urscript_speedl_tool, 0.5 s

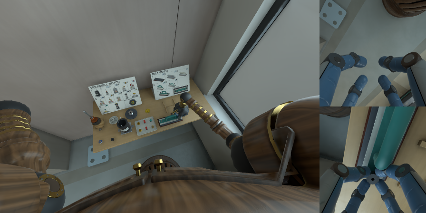R 193 923 475, 0 100 0, 18 0 98, 21, tips 0 -20 178, 20 0 179, 0 21 179, -20 0 179. L -575 625 -218, 0 100 0, 98 0 18, 40, tips 0 30 179, 30 0 179, 0 -29 179, -30 0 179. Base. Head -10 58. Camera 1799, 0 85 53, 100 0 0

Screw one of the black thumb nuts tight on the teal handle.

speedl(in_tool([0.000, 0.000, 0.005, 0.00, 0.01, 0.47]), a=5) # right
rq_move(249) # right
set_thumb([0.000, 0.009, -0.006]) # right
set_index([-0.014, 0.000, -0.011]) # right
set_middle([0.000, -0.013, -0.010]) # right
set_ring([0.012, 0.001, -0.009]) # right
speedl(in_tool([0.000, 0.000, 0.000, 0.00, 0.00, 0.00]), a=5) # left
rq_move(203) # left
set_thumb([0.000, 0.000, 0.000]) # left
set_index([0.000, 0.000, 0.000]) # left
set_middle([0.000, 0.000, 0.000]) # left
set_ring([0.000, 0.000, 0.000]) # left
set_base([0.000, 0.000, 0.000])
set_head([0.00, 0.00])
